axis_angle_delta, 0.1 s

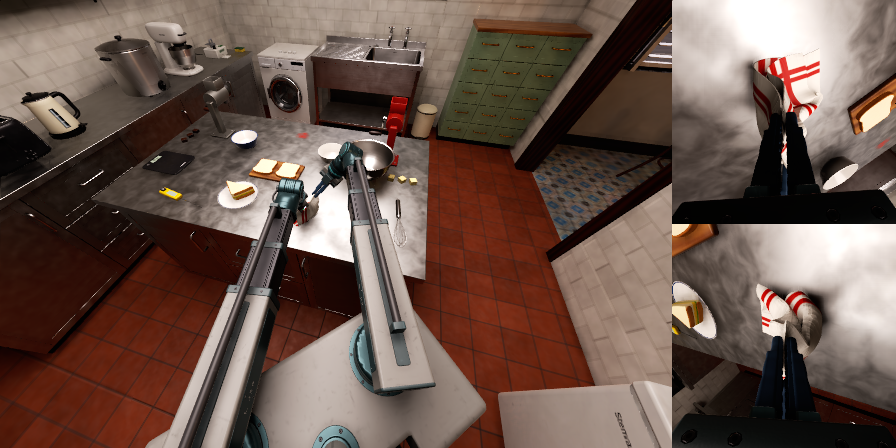R 664 -303 111, 30 49 -82, -80 -34 -49, 2. L 633 -217 101, 45 -21 -87, 87 33 37, 4. Camera 28 -39 763, 54 -31 -78, -49 -87 0

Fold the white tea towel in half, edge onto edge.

right position: 0.0 0.0 -2.4; rotation: 0.81 -0.57 -0.09 0.4; gripper: 0.4
left position: -0.1 0.1 -2.4; rotation: -0.42 -0.91 0.01 0.5; gripper: 0.4
